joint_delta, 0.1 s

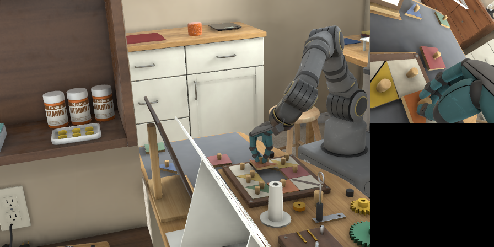R joints -12 27 27 84 -46 88 117, 483 137 47, 0 0 -100, 31 -95 0, 5, tips 13 30 104, 20 47 105, 5 48 105. Torso joints 356. Base. Camera 1101 1042 568, -38 -85 -35, -90 43 -7

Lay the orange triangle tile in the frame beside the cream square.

R490496498520482494514495t501508497i499496499m500495498 B500500500
